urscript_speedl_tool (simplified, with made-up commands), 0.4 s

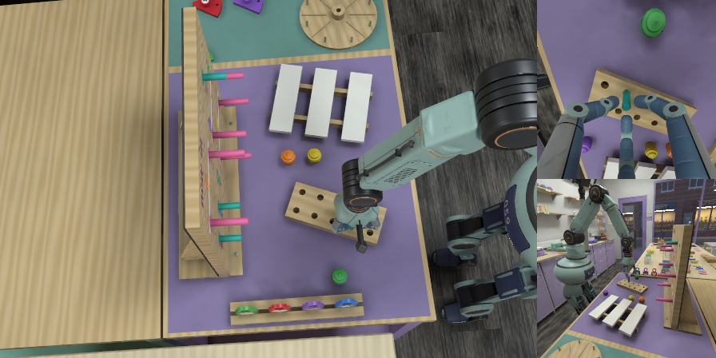R 114 1285 374, 1 100 0, -89 1 45, 26, tips 0 -21 147, 18 10 146, -18 11 146. Base. Camera 1368, -6 94 35, 100 6 0

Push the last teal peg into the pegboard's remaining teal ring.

speedl(in_tool([0.001, 0.001, 0.045, 0.00, 0.00, 0.00]), a=5)
rq_move(234)
set_thumb([0.000, 0.023, -0.006])
set_index([-0.024, -0.013, -0.008])
set_middle([0.021, -0.013, -0.006])
set_base([0.000, 0.000, 0.000])
